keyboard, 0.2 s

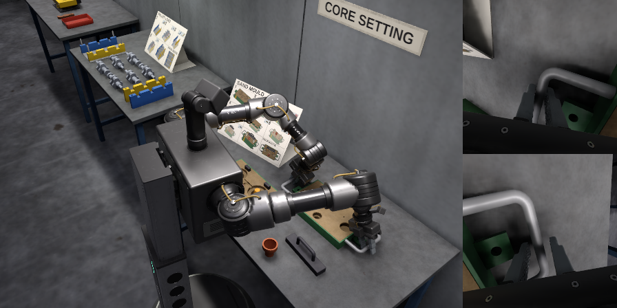R 504 1243 928, 24 91 -34, 54 -42 -73, 32. L 268 1243 1311, -25 91 34, 54 42 -73, 16. Base. Camera 1269, -1 64 77, 100 1 0

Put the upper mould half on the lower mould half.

R> f1 x32 L> f1 x16
